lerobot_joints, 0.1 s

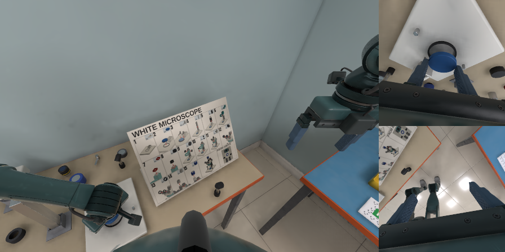R joints 85 69 -67 120 -81 107 -128, 369 -297 330, 0 1 -100, 0 -100 -1, 110. L joints 73 53 -119 131 -140 89 -28, 298 270 63, 19 36 -91, -87 49 2, 54. Torso joints 454. Base. Camera 113 2 610, 75 2 -66, 2 -100 0
{"right_j1.pos": 85.4, "right_j2.pos": 69.2, "right_j3.pos": -66.7, "right_j4.pos": 120.4, "right_j5.pos": -81.4, "right_j6.pos": 106.8, "right_j7.pos": -127.8, "right_grip.pos": 100, "left_j1.pos": 73.1, "left_j2.pos": 52.9, "left_j3.pos": -119.5, "left_j4.pos": 131.2, "left_j5.pos": -139.9, "left_j6.pos": 88.6, "left_j7.pos": -28.1, "left_grip.pos": 49, "t1.pos": 454.5, "forward.pos": 0.0, "left.pos": 0.0, "turn_left.pos": 0.0}

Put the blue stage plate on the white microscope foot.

{"right_j1.pos": 85.4, "right_j2.pos": 69.2, "right_j3.pos": -66.7, "right_j4.pos": 120.4, "right_j5.pos": -81.4, "right_j6.pos": 106.8, "right_j7.pos": -127.8, "right_grip.pos": 100, "left_j1.pos": 72.2, "left_j2.pos": 51.8, "left_j3.pos": -119.7, "left_j4.pos": 130.3, "left_j5.pos": -140.9, "left_j6.pos": 88.8, "left_j7.pos": -27.3, "left_grip.pos": 40, "t1.pos": 454.5, "forward.pos": 0.0, "left.pos": 0.0, "turn_left.pos": 0.0}
